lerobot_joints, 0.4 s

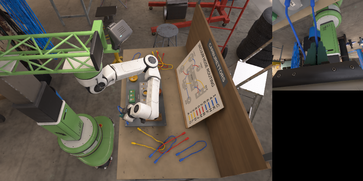R joints -39 75 110 132 -104 -97 98, 442 -74 202, -59 25 -77, -29 -95 -8, 8. Torso joints 484. Base. Camera 592 -493 1125, -5 55 -84, 100 0 -7
{"j1.pos": -39.0, "j2.pos": 75.1, "j3.pos": 110.4, "j4.pos": 131.9, "j5.pos": -103.6, "j6.pos": -96.8, "j7.pos": 98.0, "grip.pos": 8, "t1.pos": 483.8, "forward.pos": 0.0, "left.pos": 0.0, "turn_left.pos": 0.0}

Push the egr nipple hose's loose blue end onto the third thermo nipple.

{"j1.pos": -39.0, "j2.pos": 75.1, "j3.pos": 110.4, "j4.pos": 131.9, "j5.pos": -103.6, "j6.pos": -96.8, "j7.pos": 98.0, "grip.pos": 0, "t1.pos": 483.8, "forward.pos": -0.1, "left.pos": 0.1, "turn_left.pos": 0.0}
